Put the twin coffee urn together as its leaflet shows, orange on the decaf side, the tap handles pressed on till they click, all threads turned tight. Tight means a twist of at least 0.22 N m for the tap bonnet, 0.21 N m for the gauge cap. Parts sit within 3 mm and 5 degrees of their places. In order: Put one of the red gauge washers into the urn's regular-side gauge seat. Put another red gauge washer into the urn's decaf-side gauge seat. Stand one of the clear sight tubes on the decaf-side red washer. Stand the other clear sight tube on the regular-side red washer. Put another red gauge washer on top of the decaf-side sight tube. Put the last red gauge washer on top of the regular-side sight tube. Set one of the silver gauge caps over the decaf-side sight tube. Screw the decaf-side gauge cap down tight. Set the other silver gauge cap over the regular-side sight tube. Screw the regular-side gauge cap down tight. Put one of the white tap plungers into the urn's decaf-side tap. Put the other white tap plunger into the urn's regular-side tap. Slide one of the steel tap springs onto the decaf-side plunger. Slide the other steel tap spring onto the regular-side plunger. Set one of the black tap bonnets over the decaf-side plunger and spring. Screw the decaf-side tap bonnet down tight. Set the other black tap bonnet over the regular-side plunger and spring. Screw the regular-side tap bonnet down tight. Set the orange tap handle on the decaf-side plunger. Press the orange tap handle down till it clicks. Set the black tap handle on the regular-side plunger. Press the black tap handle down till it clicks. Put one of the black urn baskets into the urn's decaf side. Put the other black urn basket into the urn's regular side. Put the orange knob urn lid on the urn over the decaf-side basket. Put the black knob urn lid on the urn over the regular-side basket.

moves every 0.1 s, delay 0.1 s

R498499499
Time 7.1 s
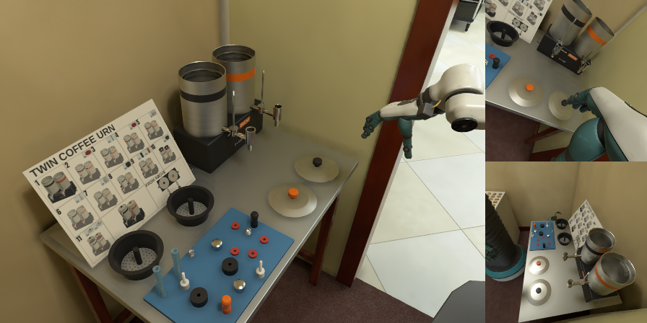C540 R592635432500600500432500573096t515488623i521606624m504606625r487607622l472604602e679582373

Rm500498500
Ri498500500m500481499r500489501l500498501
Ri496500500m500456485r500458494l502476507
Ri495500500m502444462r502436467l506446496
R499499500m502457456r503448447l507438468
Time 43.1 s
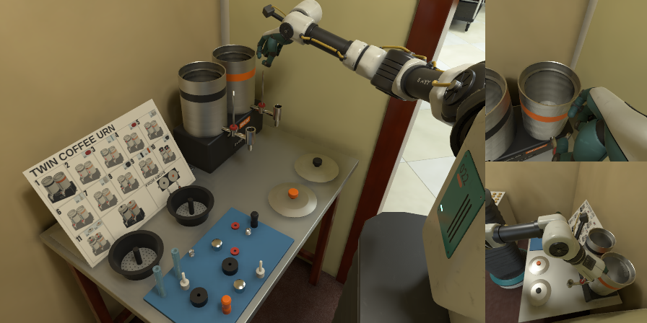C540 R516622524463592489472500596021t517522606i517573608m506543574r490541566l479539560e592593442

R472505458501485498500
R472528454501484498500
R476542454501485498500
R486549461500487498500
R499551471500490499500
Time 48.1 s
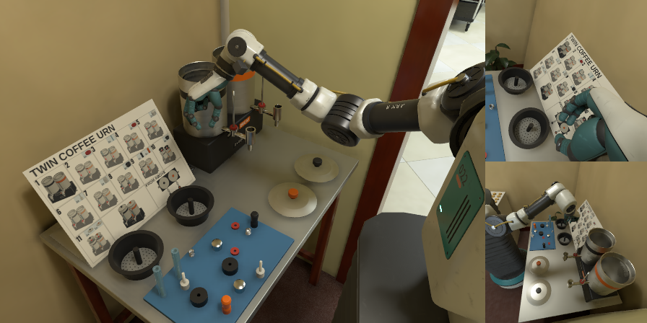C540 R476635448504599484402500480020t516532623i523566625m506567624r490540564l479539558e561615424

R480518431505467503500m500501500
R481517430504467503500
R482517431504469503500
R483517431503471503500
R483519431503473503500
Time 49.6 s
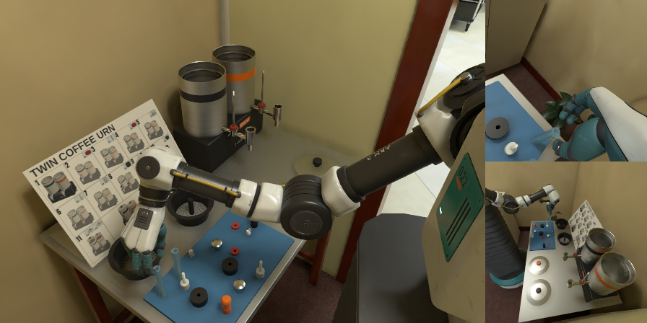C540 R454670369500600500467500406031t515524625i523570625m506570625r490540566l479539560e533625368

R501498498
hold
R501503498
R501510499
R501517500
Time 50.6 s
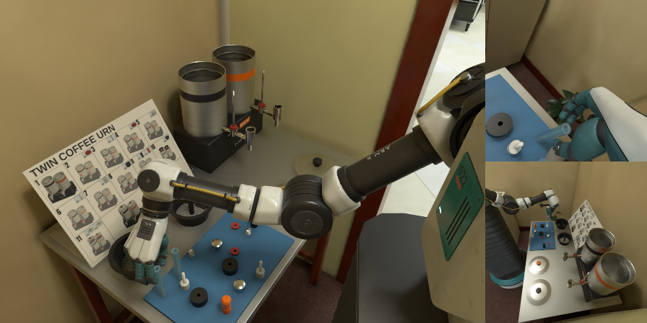C540 R454678369500600499466500406031t515524625i523570625m506570625r490540566l479539560e533625368

hold
Rt500506500i500495500m500495500
hold
Rt500506500i500495500m500495500
Rt500505500i500495500m500495500
Rt500505500i500495500m500495500
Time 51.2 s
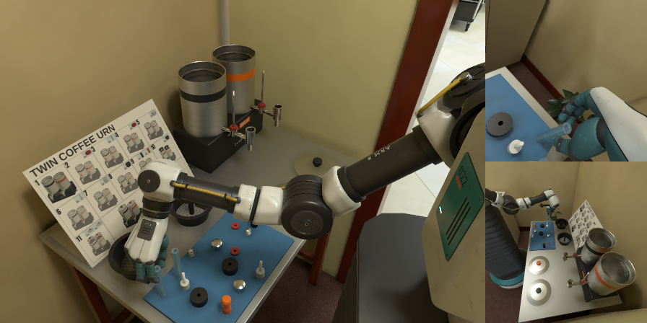C540 R454678369500600500466500406021t515529625i523565625m506565625r490540566l479539559e533625368

Rt500505500i500495500m500495500
Rt500505500i500495500m500495500
Rt500500499i500495500m500499500
Rt500504498i500499499m500499499
Rt501509497i499498498m500497498r500500499l500500499
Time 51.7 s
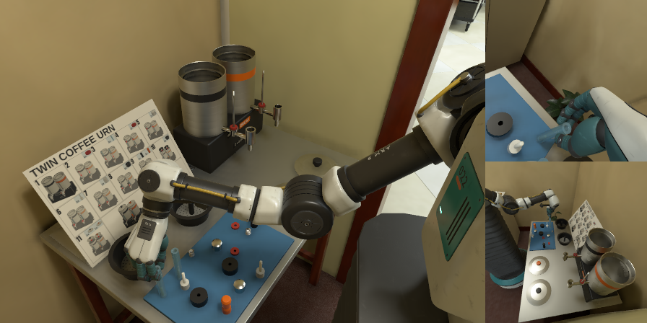C540 R454678369500600500466500406012t515533625i524559626m506560626r490540566l479539560e533625368

Rt502513497i499497499m500495498r500500497l501500497
Rt501510498i499496499m500496499
Rt501508498m500496498r500500497
Ri499495498m500495498r500500497l501500497
hold
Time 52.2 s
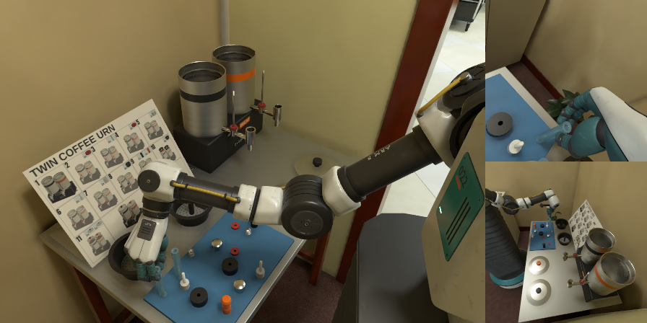C540 R454678369500600500466500406010t515535624i524560626m506560626r490540563l479539557e533625368

Rr500500497
Rt500509497r500500497l500500498
R500497499
R500491499
R501482499r499501498l500501499
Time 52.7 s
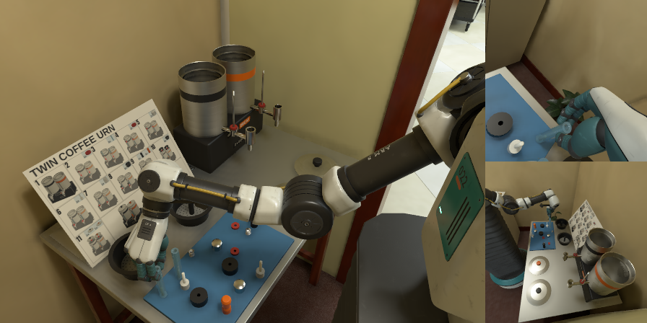C540 R454678369500600500466500406010t515535624i523559625m507560625r491540559l479539553e533625368

R501469499l500501499
R502458500500501500500l500501499
R502445506500506500500t501510497r500502499l500501499
R505439514500511500500t501511497i499495499m499495498
R509439527500518500500i499494498l500501499
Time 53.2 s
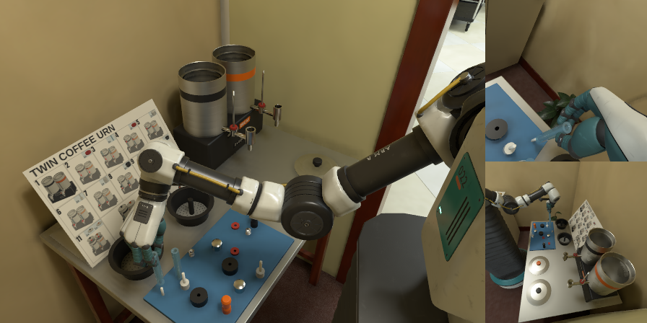C540 R454663370500600500464499407010t515535624i523559625m507560625r490541557l478541552e533625368

R513444539500523499500m499494497r500502499
R516452548500527499500
R517458554500530499500
R518467557500532500500
R519472559500533500500
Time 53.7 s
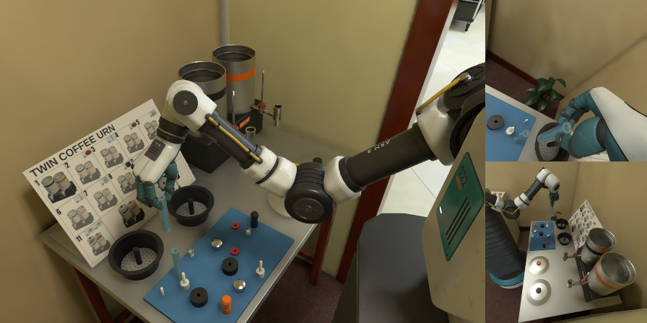C540 R460638389500600500431500428009t515535624i523559625m506559625r490543556l478542551e537627381

R520477559500534500500
R520478557500534500500
R520481554500534500500
R520481554500534500500
R520482552500534499500t500512496m500495498
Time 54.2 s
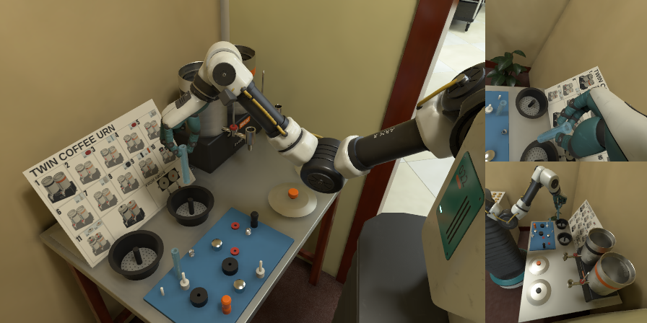C540 R469626418500600500403499476009t515535624i523559625m506559625r490543556l478542551e549627402

R521482552500534499500
R522483551501534500500
R523483552501534500500
R524483552501534500500
R525483553500534500500
